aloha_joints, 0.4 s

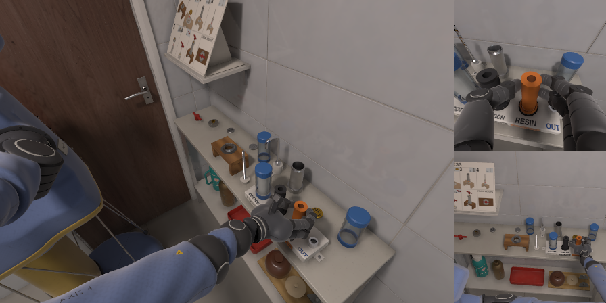R joints 42 118 -71 126 3 -12 -171, 599 -718 132, 88 -3 -47, -4 -100 0, 30, tips 0 -27 176, 15 26 178, -15 26 177. Torso joints 546. Base. Camera 227 -919 716, 45 62 -65, 76 -65 -9
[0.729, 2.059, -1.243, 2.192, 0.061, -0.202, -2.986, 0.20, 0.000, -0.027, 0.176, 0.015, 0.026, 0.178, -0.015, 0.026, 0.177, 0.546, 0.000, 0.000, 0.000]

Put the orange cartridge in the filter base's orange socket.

[0.726, 2.051, -1.257, 2.189, 0.076, -0.207, -2.997, 0.10, 0.000, -0.011, 0.171, 0.015, 0.012, 0.174, -0.015, 0.017, 0.174, 0.546, 0.000, 0.000, 0.000]
